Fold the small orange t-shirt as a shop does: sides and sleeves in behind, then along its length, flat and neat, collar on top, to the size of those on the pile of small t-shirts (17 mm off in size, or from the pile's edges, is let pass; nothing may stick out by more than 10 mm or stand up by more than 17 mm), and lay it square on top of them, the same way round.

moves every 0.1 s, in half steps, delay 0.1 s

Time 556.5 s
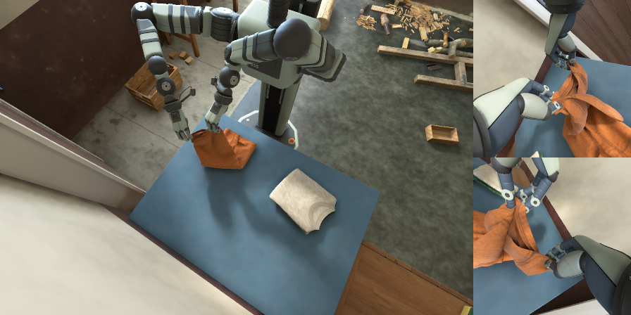C567 R448692356517597482518479404000t512541601i519550605m504550605r489544602e411635452 L475683359503599484565510575000t516461602i519449606m505455604r490458602e534595366

L504498502
hold
hold
hold
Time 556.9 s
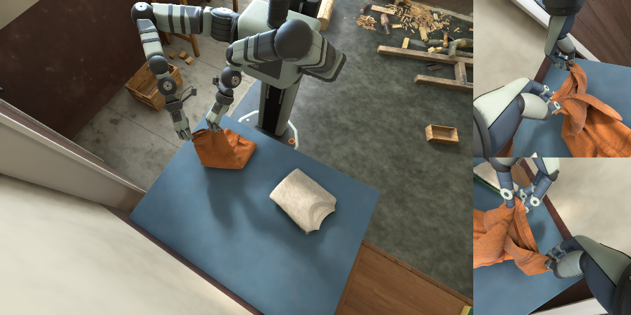C567 R448692356516597482518480404000t512541601i519550605m504550605r489544602e411635452 L475684359502599484565510575000t516461602i519449606m505455604r490458602e534595366

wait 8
L502498499
R500500497 L500498497 B498500500
R498500494 L499498496 B496500500
R497498493 L499498493 B495500500
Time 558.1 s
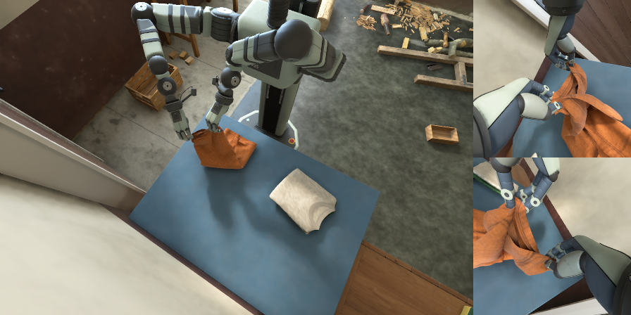C567 R448692356516597482518480404000t512541601i519550605m504550605r489544602e412635452 L475684359503599484565510575000t516461602i519449606m505455604r490458602e534595366

R495498491 L498498491 B494500500
R494498487 L494498487 B492500500
R492500483 L493500482 B490500500
R491498482 L493498482 B489500500
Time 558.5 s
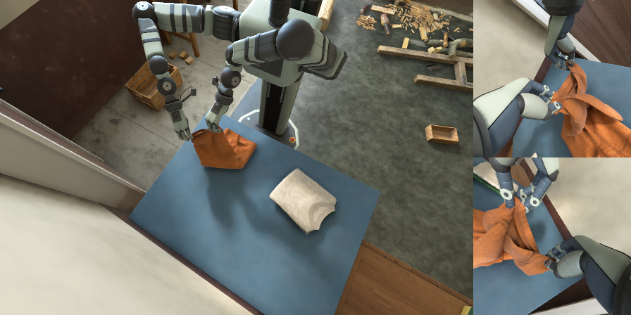C567 R448692356516597482518480404000t512541601i519550605m504550605r489544602e413634452 L475684359503599484565510575000t516461602i519449606m505455604r490458602e536595367

R489500480 L492498481 B487500500
R488500479 L490498478 B486500500
R487500477 L488498476 B485500500
R487498474498500501500 L488498476 B485500500
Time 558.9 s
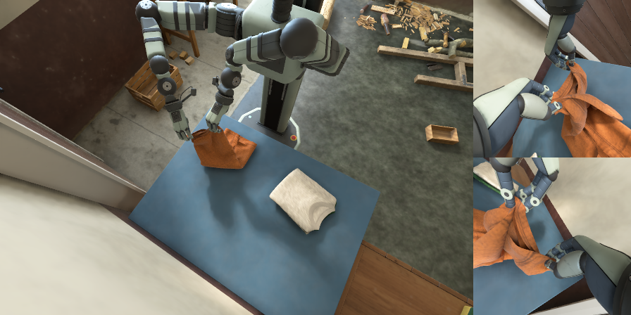C567 R448692356516597482518480404000t512541601i519550605m504550605r489544602e416634453 L475684359503599484565510575000t516461602i519449606m505455604r490458602e538596370

R486500473 L486498473 B484500500
R485498471 L485498471 B484500500
R483498473e503506475 L486498473 B483500500
R482498471 L486498470 B483500499
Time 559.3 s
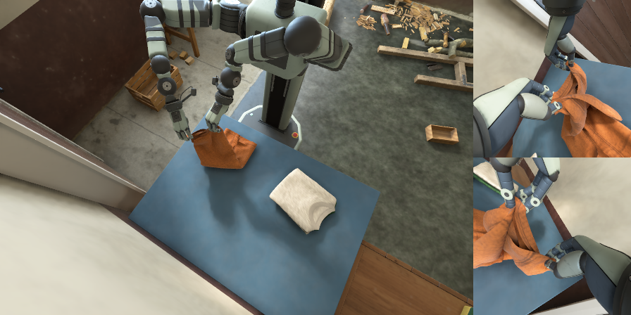C567 R448692356516597482518479404000t512541601i519550605m504550605r489544602e420633454 L475684359503599484565510575000t516461602i519449606m505455604r490458602e541598373

R485500471 L486498470 B482500499
R485498471 L486496473 B483500500
R485500471 L486498470e497516484 B483500500
R485498471 L487498472 B483500500
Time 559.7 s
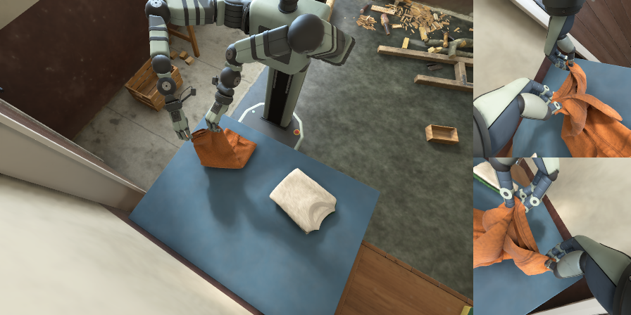C567 R447692356516597482518479404000t512541601i519550605m504550605r489544602e425634455 L475684359503599484565510575000t516461602i519449606m505455604r490458602e544600378

R486500473 L487498472 B484500500
R486500476 L487498474 B485500500
R487498477 L488498476 B485500500
R487498477 L490498478 B486500500
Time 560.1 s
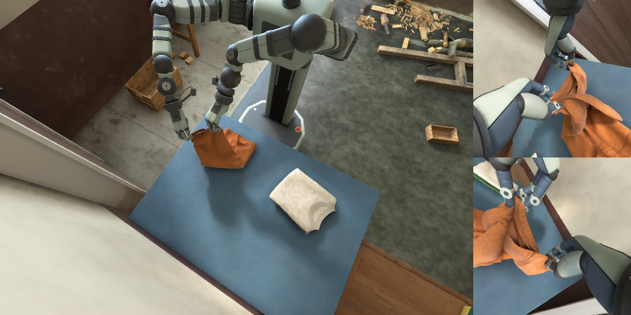C567 R447692356516597482518479404000t512541601i519550605m504550605r489544602e429634456 L475684359503599484565510575000t516461602i519449606m505455604r490458602e547603382

R489498480 L491496479 B487500500
R491498482 L491498482 B489500500
R492500483 L492500483 B490500500
R493500485500500503500 L494498487 B492500500
